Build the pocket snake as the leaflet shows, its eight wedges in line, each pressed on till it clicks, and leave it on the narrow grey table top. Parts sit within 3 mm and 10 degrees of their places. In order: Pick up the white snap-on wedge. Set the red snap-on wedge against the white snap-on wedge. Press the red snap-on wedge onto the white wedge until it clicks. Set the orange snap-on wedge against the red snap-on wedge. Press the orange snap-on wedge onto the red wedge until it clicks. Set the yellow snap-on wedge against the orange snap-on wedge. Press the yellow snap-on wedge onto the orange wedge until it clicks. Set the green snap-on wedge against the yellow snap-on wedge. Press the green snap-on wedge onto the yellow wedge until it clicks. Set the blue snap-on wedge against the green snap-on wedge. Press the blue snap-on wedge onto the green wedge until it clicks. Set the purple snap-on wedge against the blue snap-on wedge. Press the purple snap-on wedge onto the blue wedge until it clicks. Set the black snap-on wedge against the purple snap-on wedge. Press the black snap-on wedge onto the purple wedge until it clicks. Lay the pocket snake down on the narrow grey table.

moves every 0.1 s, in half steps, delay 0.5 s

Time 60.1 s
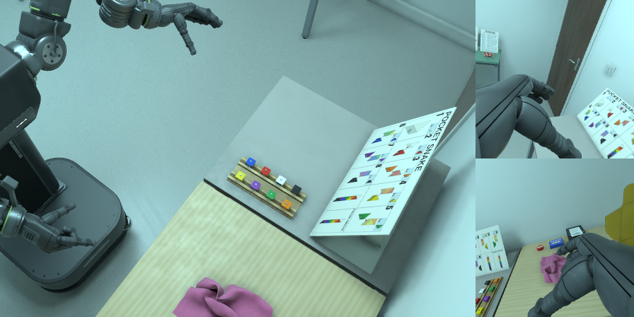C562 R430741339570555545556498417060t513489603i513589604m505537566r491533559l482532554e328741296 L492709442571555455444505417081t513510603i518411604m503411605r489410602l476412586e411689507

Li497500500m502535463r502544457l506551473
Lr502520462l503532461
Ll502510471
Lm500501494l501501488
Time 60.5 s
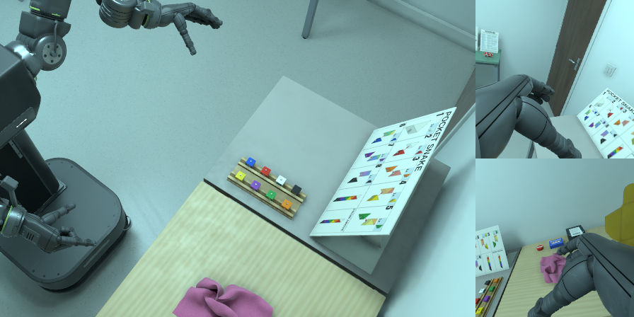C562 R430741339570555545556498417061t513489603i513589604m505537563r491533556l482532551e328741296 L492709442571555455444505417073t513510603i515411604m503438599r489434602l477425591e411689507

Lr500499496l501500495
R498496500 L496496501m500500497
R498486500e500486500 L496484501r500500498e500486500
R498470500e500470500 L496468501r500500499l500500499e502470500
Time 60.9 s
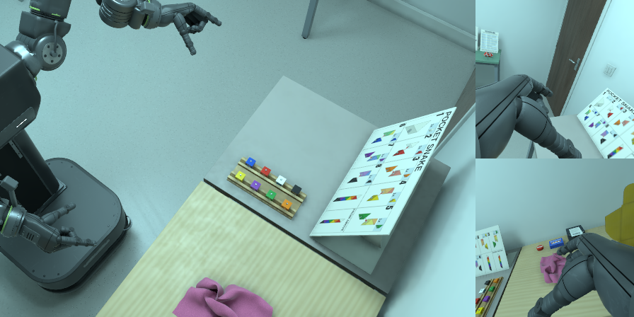C562 R430741339570555545556498417061t513489603i513589604m505537563r491533556l482532551e328741296 L491709442571555455444505417060t513511603i513411604m505464566r491467559l482467554e411689507

R496452501e500454500 L498452502e502454500
R497438503e502446500 L498440502e500446498
R497436503e502444500 L498438502e500444498
R498438500e502444500 L496438501e500444498
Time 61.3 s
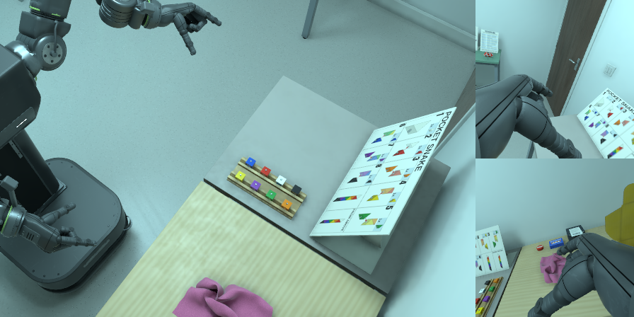C562 R430741339570555545556498417061t513489603i513589604m505537563r491533556l482532551e328741296 L491709441571555455444505417061t513511603i513411604m505464563r491466556l482467551e411689507

R498446500e500446500 L496444501e502446498
R498446500e500448500 L498444500e502446498
R498448500e500448500 L498448500e502446498
R498446500e500448500 L498448500e502446498
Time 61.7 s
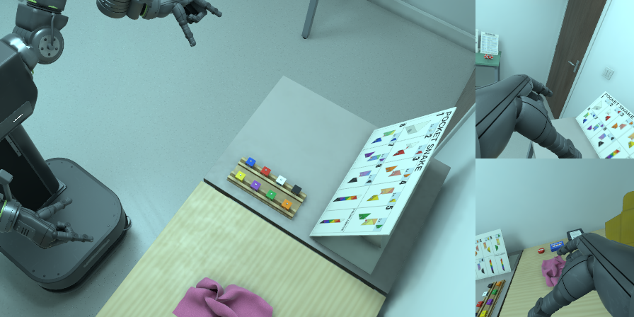C562 R430731339570555545556497417061t513489603i513589604m505537563r491533556l482532551e328732296 L492699442571555455444505417061t513511603i513411604m505464563r492466556l482467550e410680507

R498448500e500450500 L496448501e502448500
R498448500e500450500 L496446501e502448500
R498450500e500450500 L496448501e502448500
R496456501e498452500 L498456500e502448500
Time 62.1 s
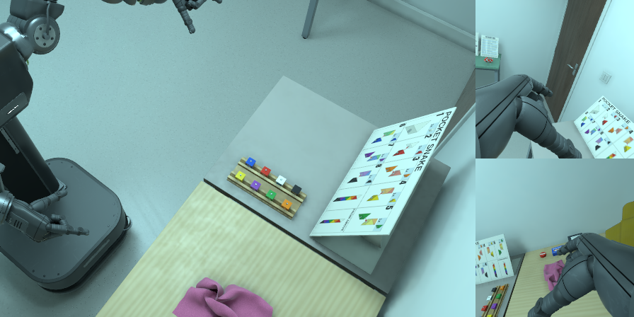C562 R430722339570555545556498417061t513489603i513589604m505537563r491533556l482532551e328723296 L492690442571555455444505417061t513511603i513411604m505464563r492466556l482467550e410671507

R496470501e498464500 L498472500e504460499
L498486500
hold
hold
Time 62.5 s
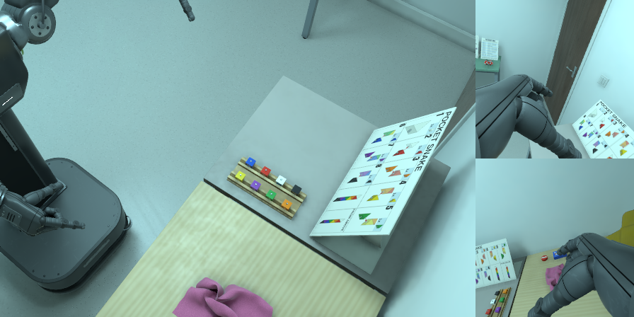C562 R430712339570555545556498417061t513489603i513589604m505537563r491533556l482532551e328714296 L491679442571555455444505417061t513511603i513411604m505464563r492466556l482467550e410662507

hold
L499502506
L504512518501502504500
R498498502 L513532532503506512500
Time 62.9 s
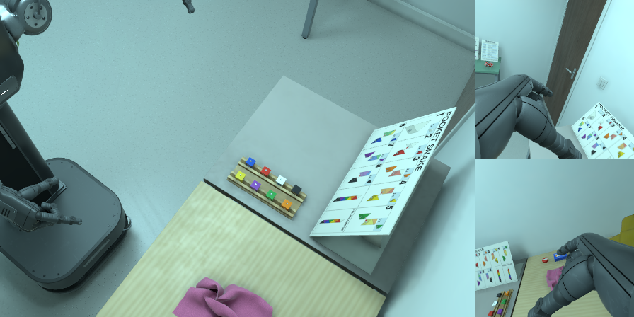C562 R430709339570555545556498417061t513489603i513589604m505537563r491533556l482532551e328709296 L492677441571555455444505417061t513511603i513411604m505464563r492466556l482467550e411657507

L524556546506510517500
L530586553507518525500
L533614548508526529500e528590553
L529642529511538532500e540612553
L522664497514552534500e554626541
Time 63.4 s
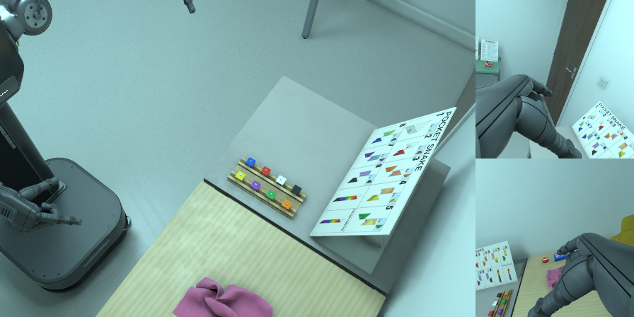C562 R430709339570555545556498417061t513489603i513589604m505537563r491533556l482532551e328709296 L492679444569557455443504418061t513511603i513411604m505464563r492466556l482467550e411659509

L507678458515566532500e564630523
L492682416518580527500e577636504
L472674379518590519500e584628482
L451658351521598510500e592618464
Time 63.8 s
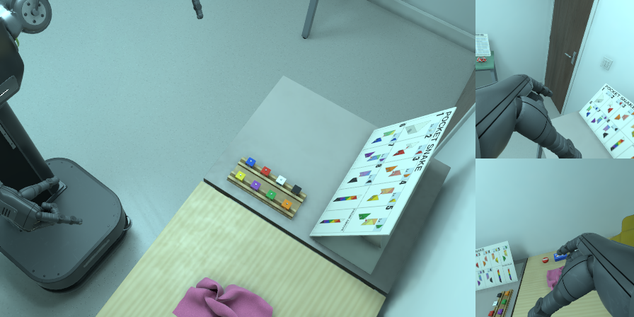C562 R430709339570555545556498417061t513489603i513589604m505537563r491533556l482532551e328709296 L498698451552569449431498428061t513511603i513411604m505464563r492466556l482467550e415674518

L432638339518602500500
L418614338519602492500
L412594351517596486500
L413574372515586482500e566550428
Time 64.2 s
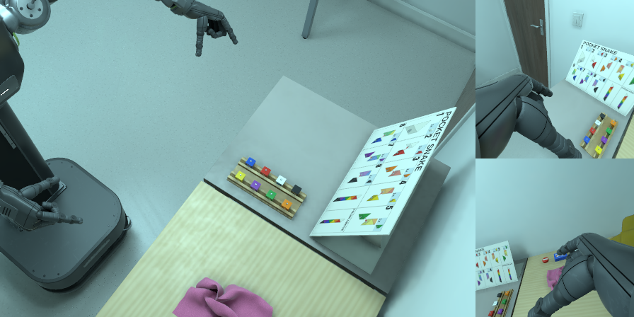C562 R430709339570555545556498417061t513489603i513589604m505537563r491533556l482532551e328709296 L497730440514580441407489464061t513511603i513411604m505464563r492466556l482467550e428697521

L423556398512574481500e555514435
L437538426511558483500e543492446
L457524454508540488500
R496498501 L475512477505522493500
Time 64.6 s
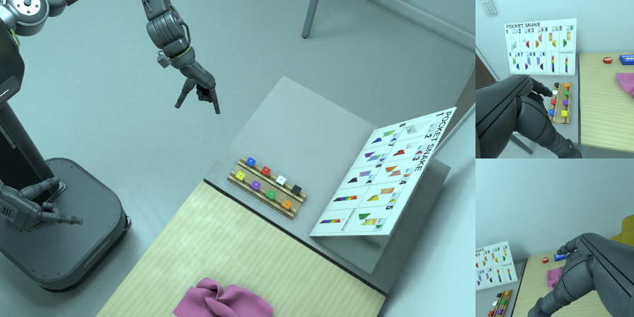C562 R430709339570555545556498417061t513489603i513589604m505537563r491533556l482532551e328709296 L482754409481588456404494529061t513511603i513411604m505464563r492466556l482467550e442713510

hold
L496500499
hold
hold
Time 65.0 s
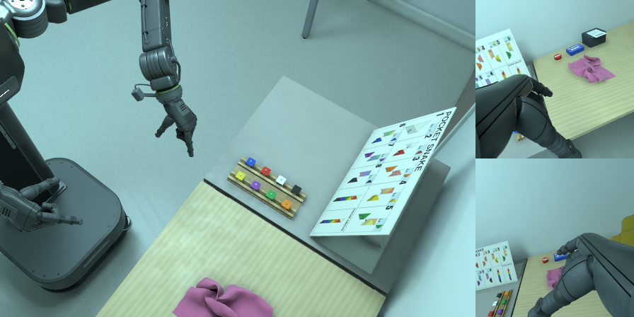C562 R430709339570555545556498417061t513489603i513589604m505537563r491533556l482532551e328709296 L472761398476592468418499557061t513511603i513411604m505464563r492466556l482467550e450715500

hold
hold
hold
L496496501
hold
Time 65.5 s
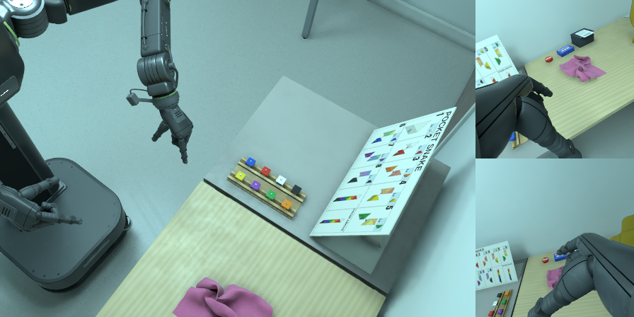C562 R430709339570555545556498417061t513489603i513589604m505537563r491533556l482532551e328709296 L471762396476592469420500560061t513511603i513411604m505464563r492466556l482467550e451715499

hold
L496498501
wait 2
B502502500
B506508501
B513517502
B520527504
B527535505
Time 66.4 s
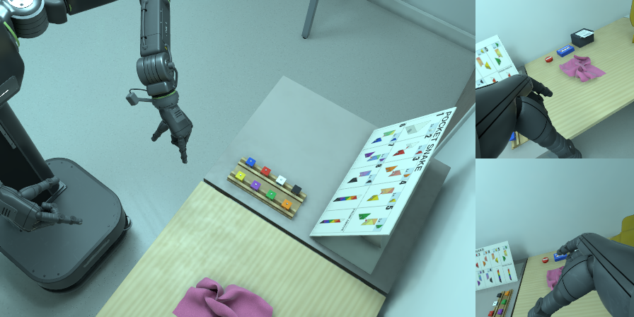C562 R430709339570555545556498417061t513489603i513589604m505537563r491533556l482532551e328709296 L470761396476592469420500560061t513511603i513411604m505464563r492466556l482467550e451715499

B532542506
B536548506
B539552506
B541554507
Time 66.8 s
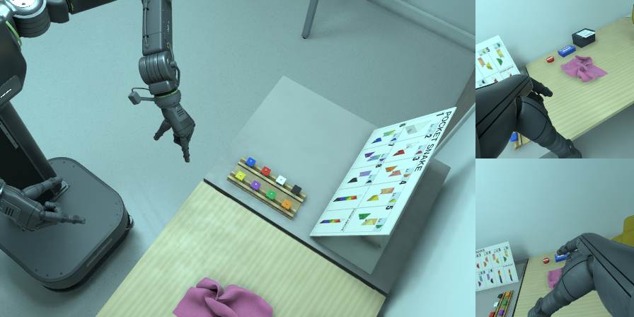C562 R434709340570554546556497417061t513489603i513589604m505537563r491533556l482532551e337709298 L475761398477592469420500560061t513511603i513411604m505464563r492466556l482467550e458715502

B542555508
B541555508
B540553507
B537549506
